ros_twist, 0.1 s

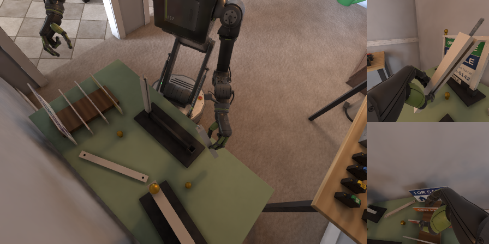R 464 -386 324, 34 75 -57, 86 -50 -14, 46, tips 15 16 124, 23 77 126, 6 78 126, -10 40 66, -21 39 60. L 556 346 221, 62 -19 -76, -55 -79 -25, 18, tips 15 -29 124, 24 -61 126, 6 -63 125, -10 -43 56, -22 -42 51. Base. Camera 867 275 961, -43 -9 -90, -38 92 10

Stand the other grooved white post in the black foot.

right_twist: {linear: {x: 0.000, y: 0.000, z: 0.000}, angular: {x: 0.00, y: 0.00, z: 0.00}}
right_gripper: {position: 0.046}
right_thumb: {thumb_x: 0.000, thumb_y: 0.000, thumb_z: 0.000}
right_index: {index_x: 0.000, index_y: 0.000, index_z: 0.000}
right_middle: {middle_x: 0.000, middle_y: 0.000, middle_z: 0.000}
right_ring: {ring_x: 0.000, ring_y: 0.000, ring_z: 0.000}
right_little: {little_x: 0.000, little_y: 0.000, little_z: 0.000}
left_twist: {linear: {x: -0.021, y: -0.110, z: 0.101}, angular: {x: -0.61, y: -0.40, z: 0.51}}
left_gripper: {position: 0.003}
left_thumb: {thumb_x: 0.000, thumb_y: 0.000, thumb_z: 0.000}
left_index: {index_x: 0.000, index_y: 0.000, index_z: 0.000}
left_middle: {middle_x: 0.000, middle_y: 0.000, middle_z: 0.000}
left_ring: {ring_x: 0.000, ring_y: 0.000, ring_z: 0.000}
left_little: {little_x: 0.000, little_y: 0.000, little_z: 0.000}
cmd_vel: {linear: {x: 0.000, y: 0.000}, angular: {z: 0.00}}
